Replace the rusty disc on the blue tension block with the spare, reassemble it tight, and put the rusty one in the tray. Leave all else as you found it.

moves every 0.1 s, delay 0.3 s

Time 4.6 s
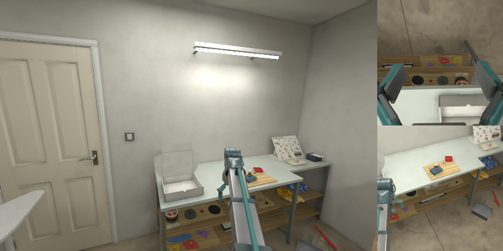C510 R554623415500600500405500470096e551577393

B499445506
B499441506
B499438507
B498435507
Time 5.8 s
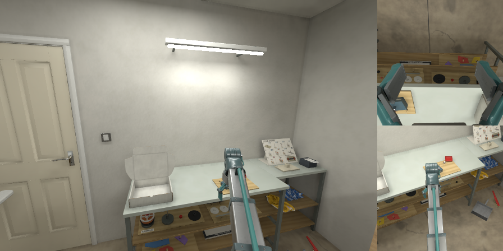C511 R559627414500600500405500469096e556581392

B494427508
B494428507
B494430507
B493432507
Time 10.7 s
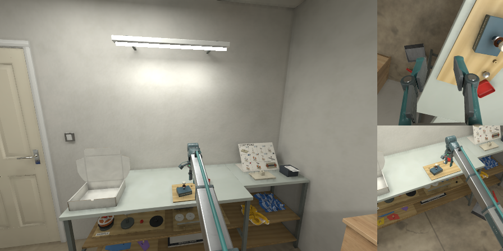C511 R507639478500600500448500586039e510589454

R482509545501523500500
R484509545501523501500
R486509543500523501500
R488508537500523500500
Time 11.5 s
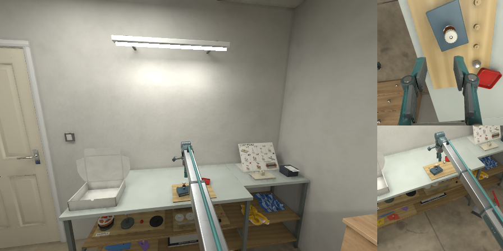C511 R495646509500600500501500600039e499594485

hold
hold
hold
R500501499500496500500
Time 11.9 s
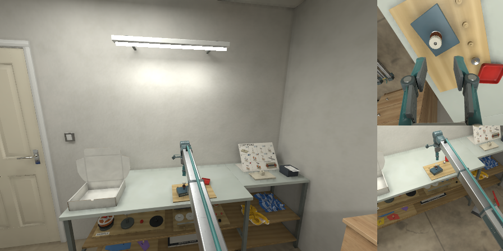C511 R493647515500600500521500598039e497595491

R500502499500492500500
R500503499500487500500
R499505498500483500500
R498507497500481500500
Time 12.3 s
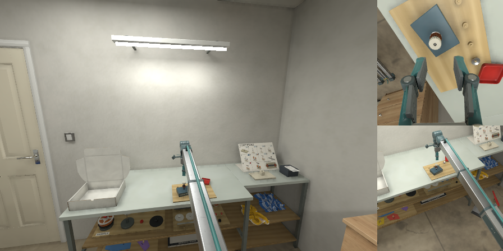C511 R493647515500600500519500598039e497595491

R498509497500480500500
R498512497500480500500
R498514497500480500500
R498516496500480500500
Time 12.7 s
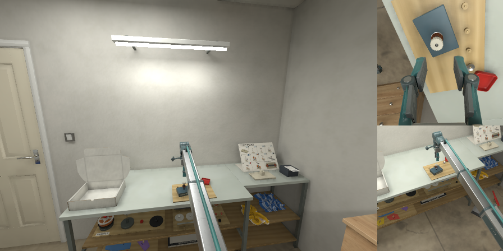C511 R492649514500600500500500600039e496596490

R498518497500481500500
R499521498500483500500
R499524499500487500500
R500524499500492500500
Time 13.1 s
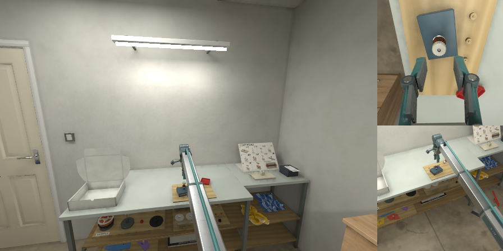C511 R492654513500600500476500597039e496600489

R500522499
R500517500
R500512500
R500508500
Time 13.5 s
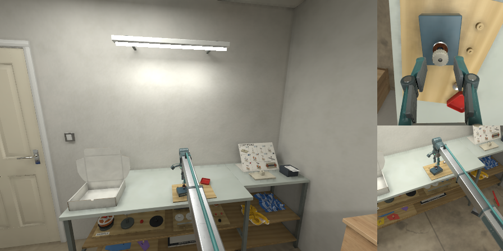C511 R492662513500600500462500592039e496607488

hold
R500502500
hold
hold
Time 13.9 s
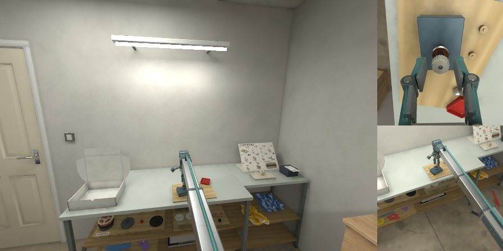C511 R492666513500600500461500592039e496612488

R500499500
hold
hold
R500499500500500500460
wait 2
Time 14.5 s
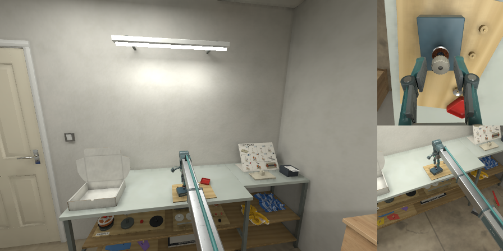C511 R492666513500600500462500592039e496612488

hold
hold
R500500500
R500500500500496500500
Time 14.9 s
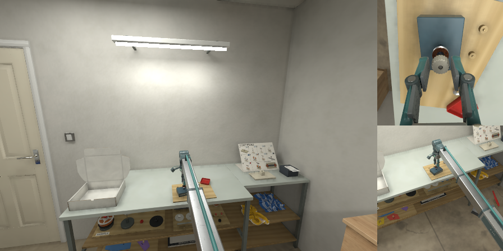C511 R492666513500600500462500592026e496612488

R500500500500478500500
R500500500500458500500
R500500500500444500500
R500500500500439500500
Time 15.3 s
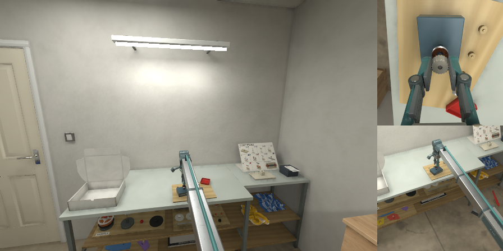C511 R492665513500600500459500591024e496612488

R500500500500437500500
R500500500500436500500
R500500500500436500500
R500500500500437500500
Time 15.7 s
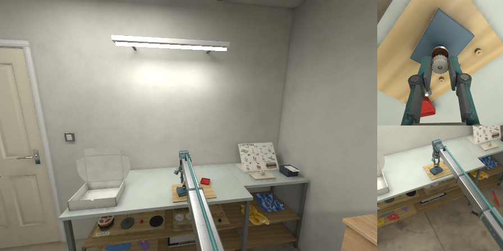C511 R492665513500600500413500549024e496612488

R500500500500437500500
R500500500500437500500
R500500500500436500500
R500500500500436500500
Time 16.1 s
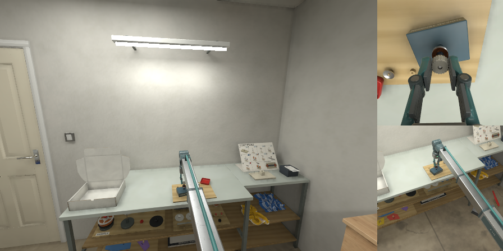C511 R491665513500600500403500475024e495612488

R500500500500436500500
R501500500500437500500
R501500500500437500500
R501500500500437500500
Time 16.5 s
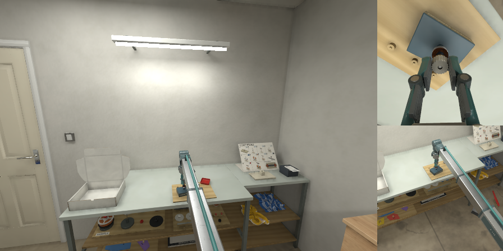C511 R491665513500600500447500415024e496612488

R500500500500436500500
R500500500500436500500
R500500500500436500500
R500500500500437500500
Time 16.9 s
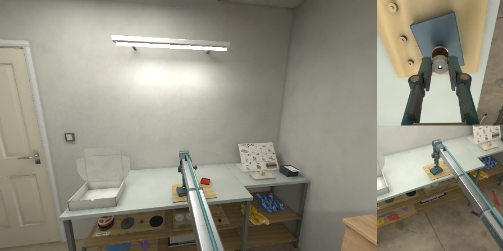C511 R491665513500600500520500402024e496612488

R501500500500437499500
R500500500500439499500
R500500501500452500500
R500500501500468500510
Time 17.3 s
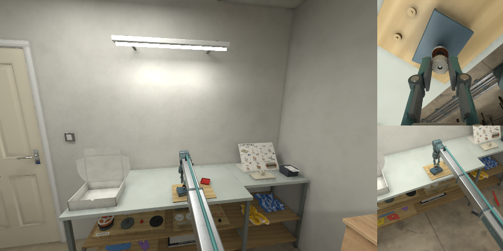C511 R491665513499600500582501443024e496612488

R500500501500484500500
hold
R500500500
hold
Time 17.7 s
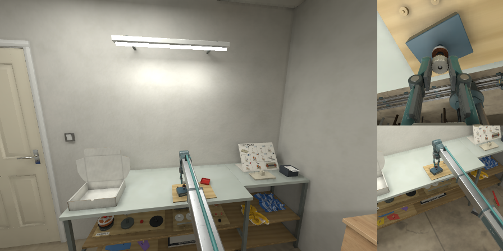C511 R491665513500600500600500493024e496612488

hold
hold
hold
R500500500500522500500
R500500500500545500500
